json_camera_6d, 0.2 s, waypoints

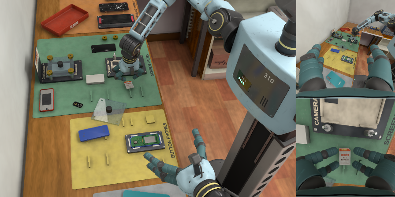R -89 -95 1452, -9 52 85, 96 -19 22, 29, tips 19 -23 109, 19 23 109, -19 23 109, -19 -22 109. L 63 126 790, -42 -50 76, 89 -40 23, 112, tips 19 66 131, 19 -66 131, -19 -66 131, -19 66 131. Base. Camera 1087, 5 -64 -76
{"right": {"position": [-0.089, -0.095, 1.452], "rotation": [-0.279, -0.834, 0.476, 0.956, -0.193, 0.222], "gripper": 0.029, "thumb": [0.019, -0.023, 0.109], "index": [0.019, 0.023, 0.109], "middle": [-0.019, 0.023, 0.109], "ring": [-0.019, -0.022, 0.109]}, "left": {"position": [0.063, 0.126, 0.790], "rotation": [-0.194, -0.767, -0.612, 0.886, -0.405, 0.226], "gripper": 0.112, "thumb": [0.019, 0.066, 0.131], "index": [0.019, -0.066, 0.131], "middle": [-0.019, -0.066, 0.131], "ring": [-0.019, 0.066, 0.131]}, "base": [0.000, 0.000, 0.000]}

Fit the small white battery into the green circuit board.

{"right": {"position": [-0.091, -0.093, 1.455], "rotation": [-0.269, -0.836, 0.477, 0.958, -0.181, 0.223], "gripper": 0.030, "thumb": [0.019, -0.023, 0.110], "index": [0.019, 0.023, 0.110], "middle": [-0.019, 0.022, 0.109], "ring": [-0.019, -0.022, 0.109]}, "left": {"position": [0.063, 0.126, 0.790], "rotation": [-0.194, -0.766, -0.613, 0.886, -0.405, 0.226], "gripper": 0.112, "thumb": [0.019, 0.066, 0.131], "index": [0.019, -0.066, 0.131], "middle": [-0.019, -0.066, 0.131], "ring": [-0.019, 0.066, 0.131]}, "base": [0.000, 0.000, 0.000]}
